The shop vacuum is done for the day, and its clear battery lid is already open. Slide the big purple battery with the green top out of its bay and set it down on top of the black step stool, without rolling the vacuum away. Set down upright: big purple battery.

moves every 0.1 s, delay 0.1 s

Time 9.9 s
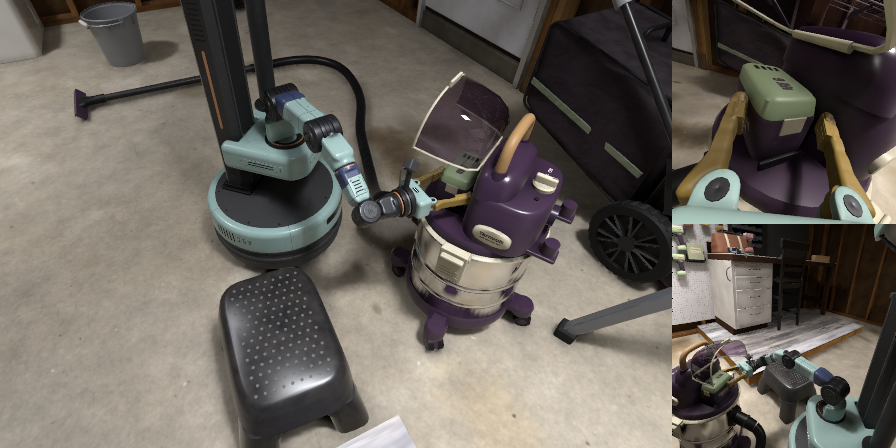C546 R569650423590504544544500410084e493624436

hold
R500488501
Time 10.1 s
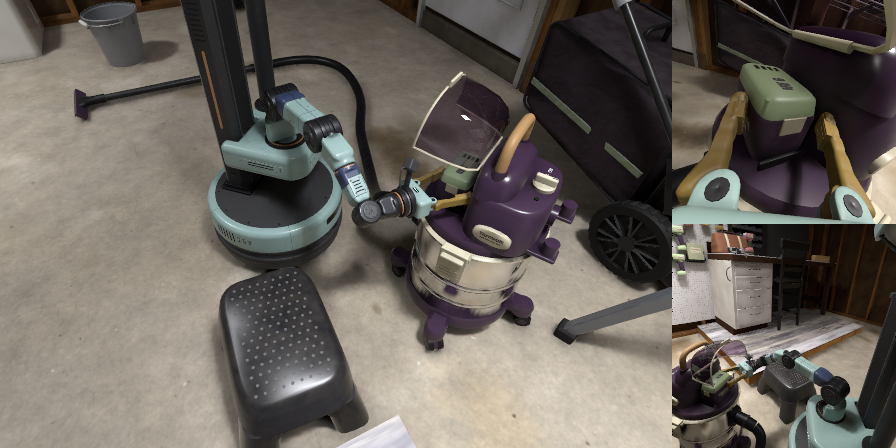C546 R569650423590504544544500410084e493624436

R500478501
hold
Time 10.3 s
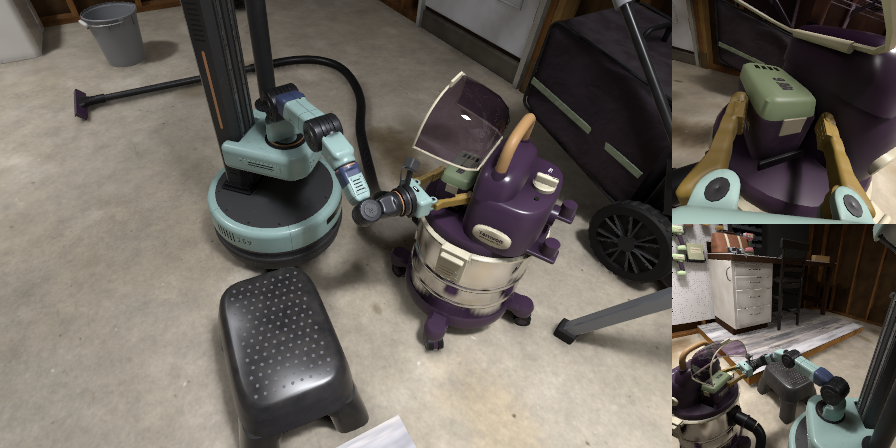C546 R569649424589507545545502411083e492622437

R498498501500500500500
hold
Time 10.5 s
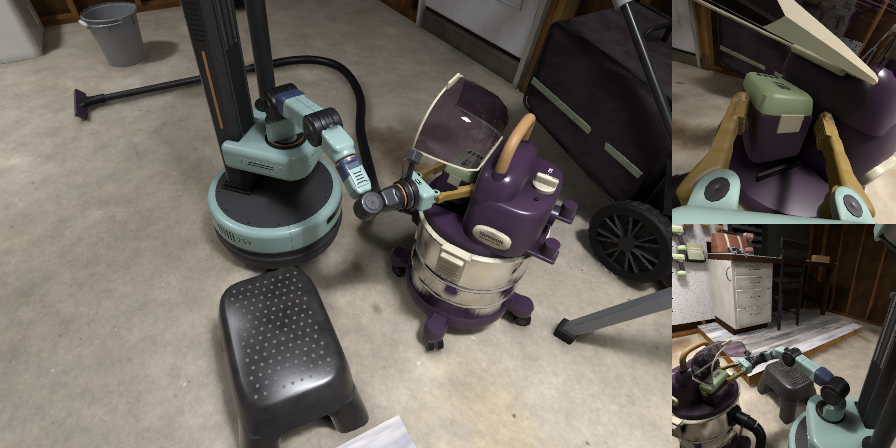C546 R569646424589506545545500411081e492621437

hold
hold
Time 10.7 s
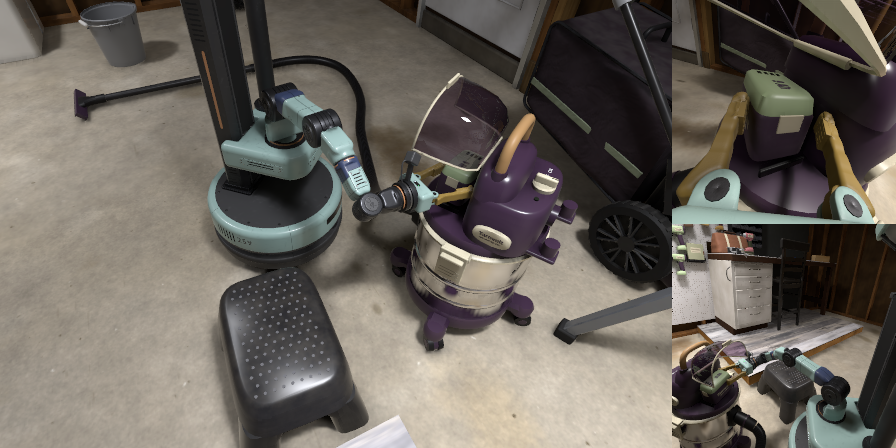C546 R568647424589506545545499411081e492622437

R500507499502501502500
hold
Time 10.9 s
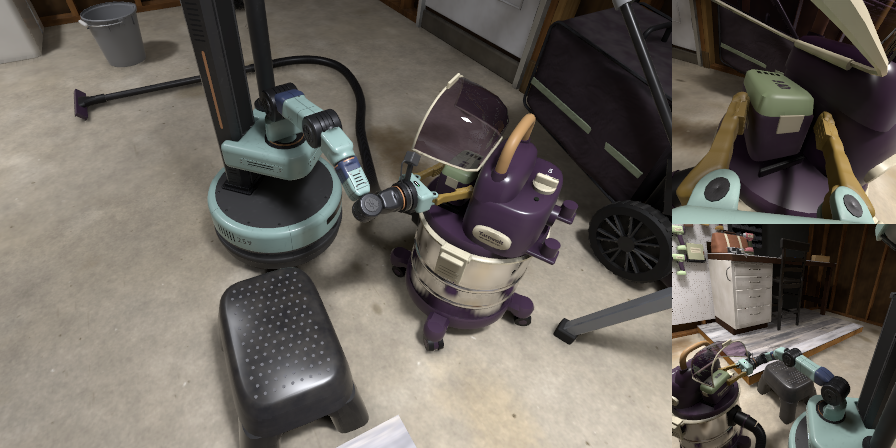C546 R568647424589506545545499411081e492622437

hold
R499505498502502502500
R496504498502503502500
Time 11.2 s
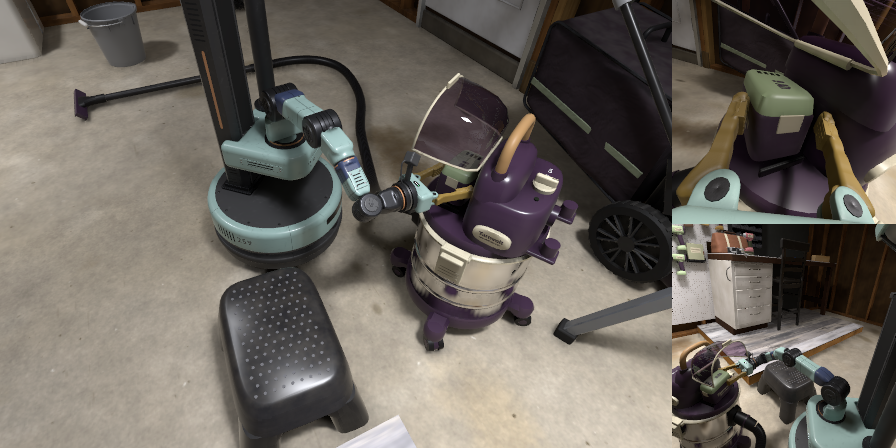C546 R568647424589506545545499411081e492622437

R492501496502506502500
R489499495502507502500
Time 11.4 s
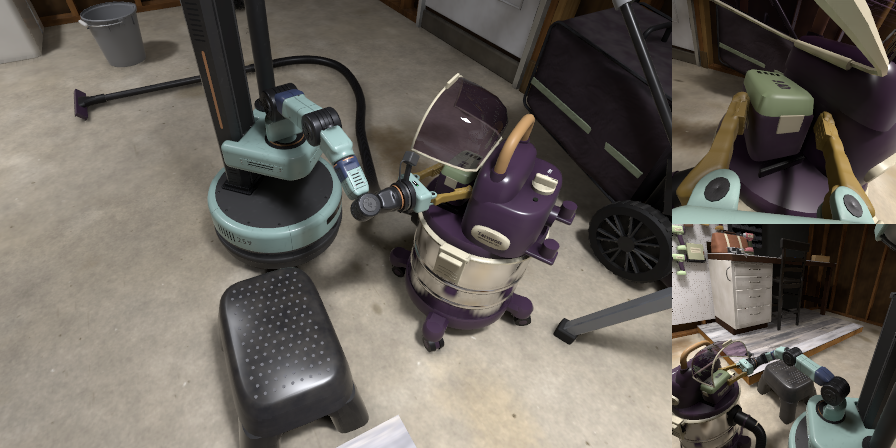C546 R567647424590506542543499409081e491618437

R487497494502507502500
R486496494502507501500
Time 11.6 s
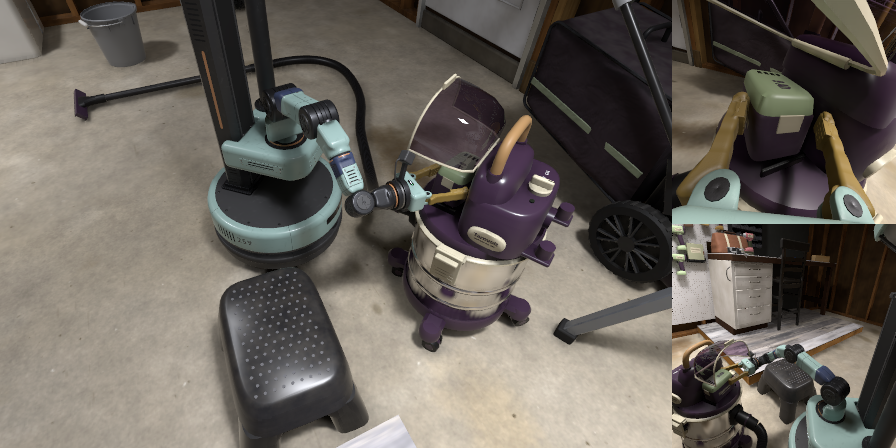C546 R565646423592507538538500408081e490614438

R485496494501507500500
R486497493500506500500
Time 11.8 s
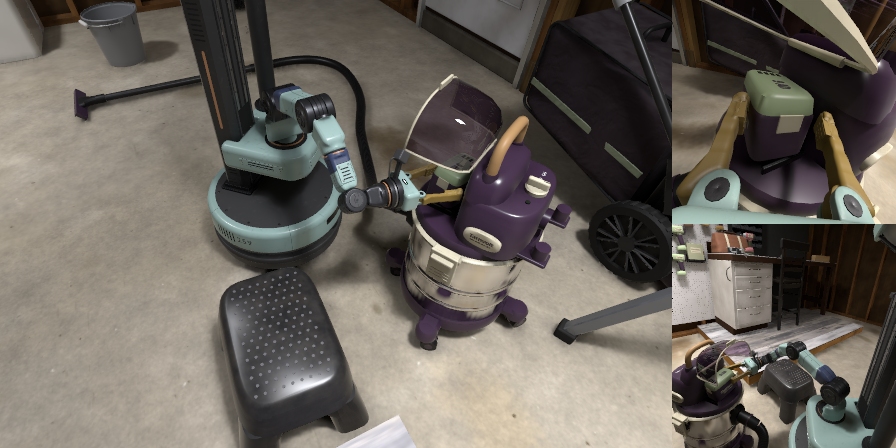C546 R562646422594507533533501406080e488611438

R487497493500505500500
R489499494500504500500
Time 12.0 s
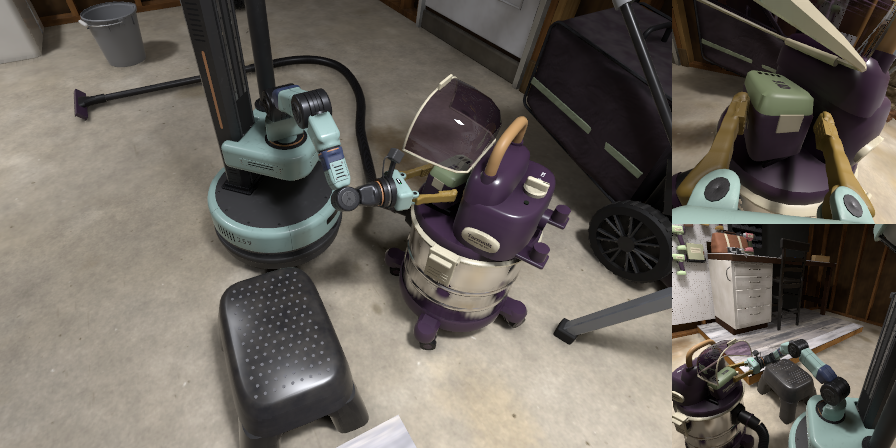C546 R560646421595507531531501405080e487610438

R492501495500503500500
R495503496501503500516
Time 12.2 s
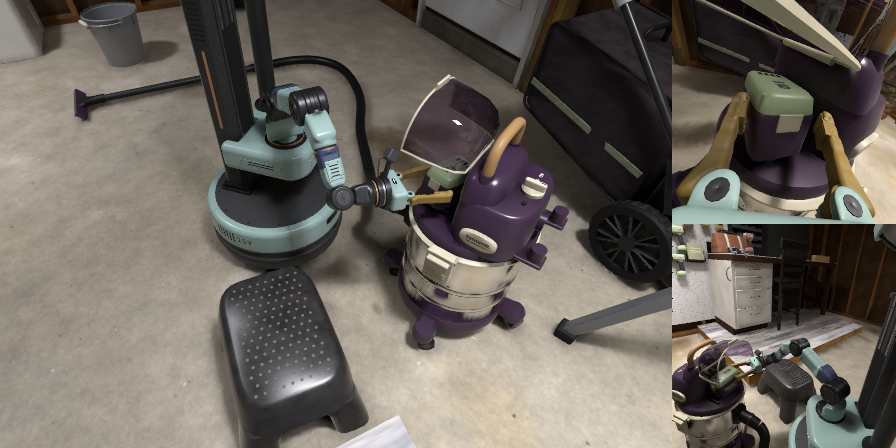C546 R558646420595507529529500404080e485609438

R498504497
hold
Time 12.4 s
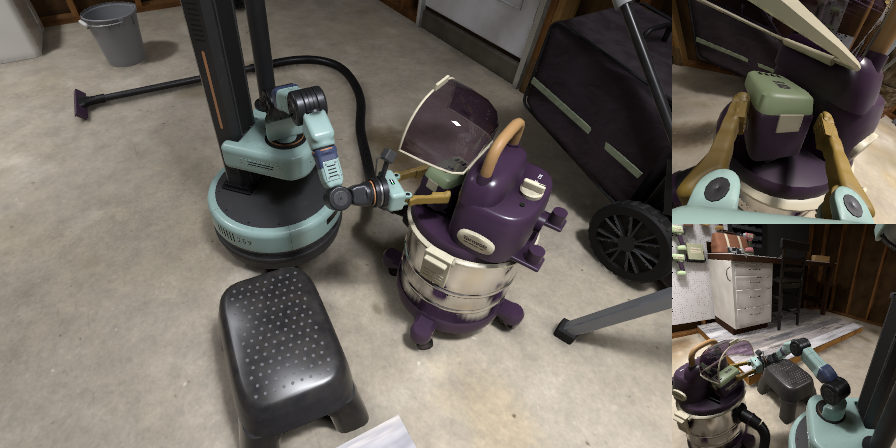C546 R557646419596506528528500404080e485608438

hold
hold
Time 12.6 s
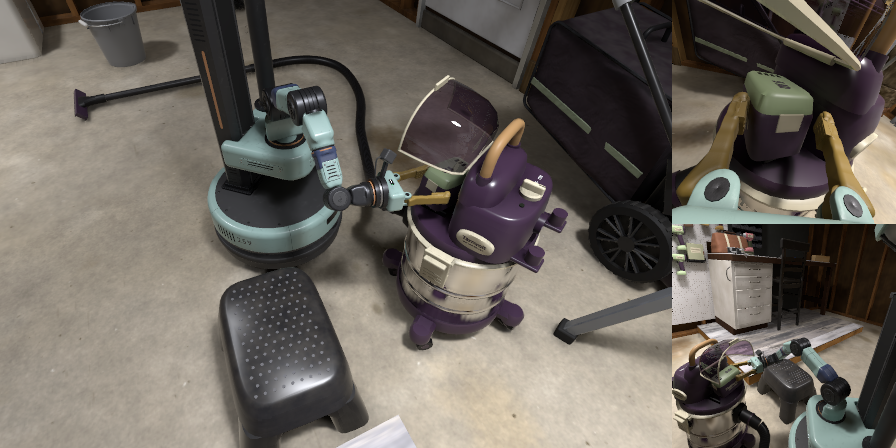C546 R557646419596507527527500404095e485609438

hold
hold
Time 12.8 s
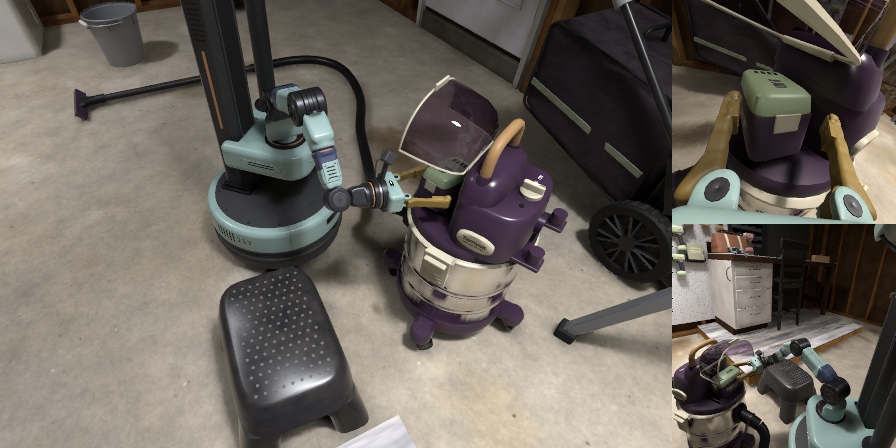C546 R557646419596507527527501404096e485609438

hold
R500500501500497500500
R501500502500493500500
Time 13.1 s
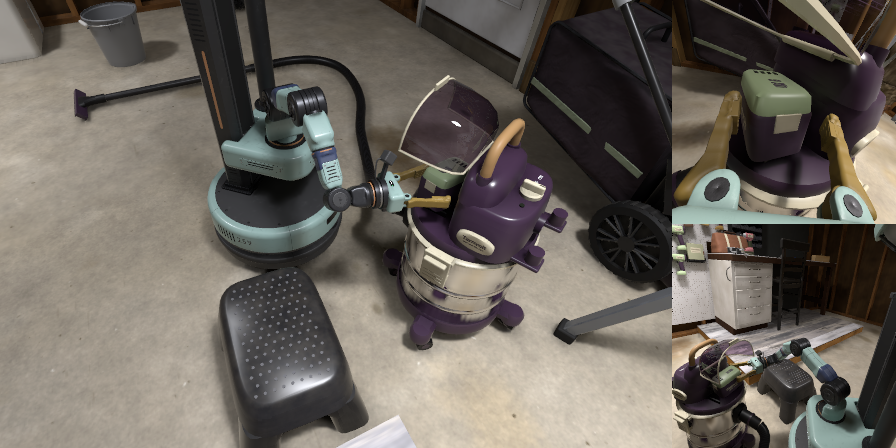C546 R557646419596507527527501404096e485609438

R502500503500490499500
R504500504500488499496
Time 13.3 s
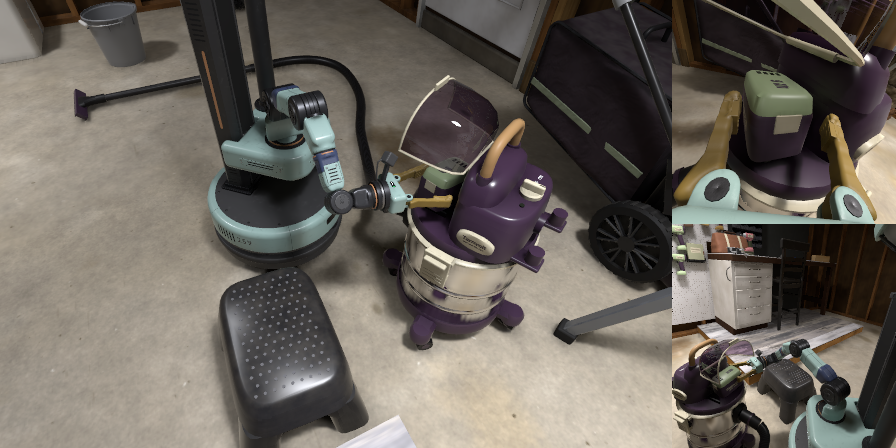C546 R557646420593506535535501406096e486612436

R505500505500487499500
R505500505500488499494
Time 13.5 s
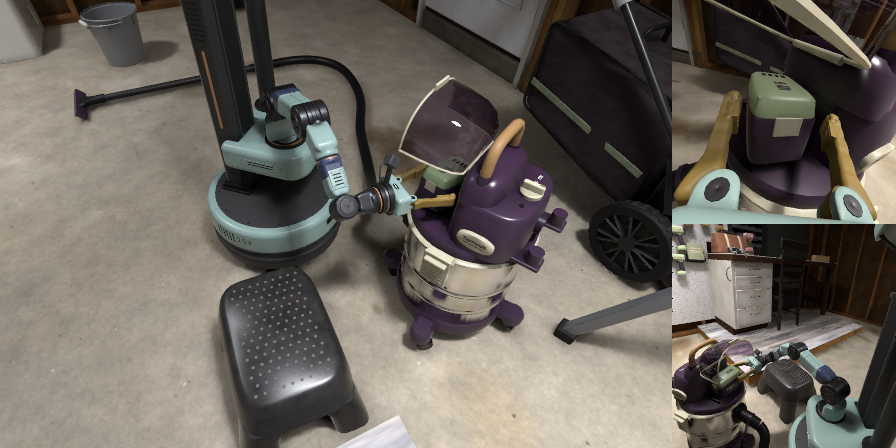C546 R558646421590506544544501410095e487618435

R504500504500491499500
R503500503499494499500
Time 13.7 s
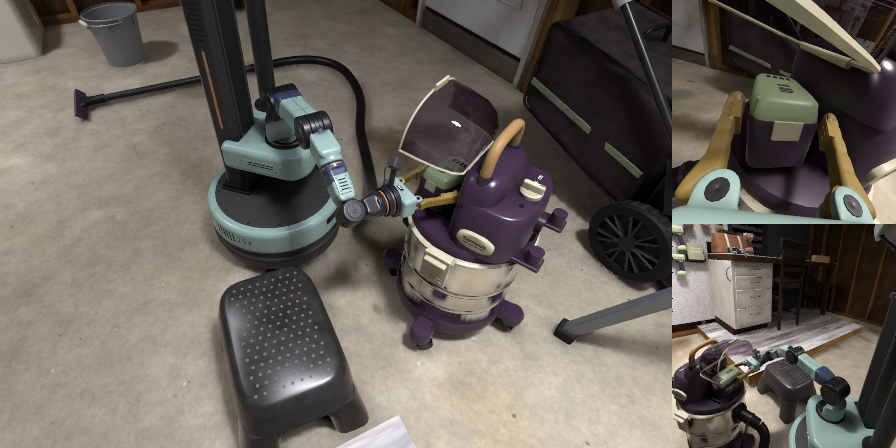C546 R559646421587506549549501413090e488621435

R502500502499497499500
R501500501500499500500
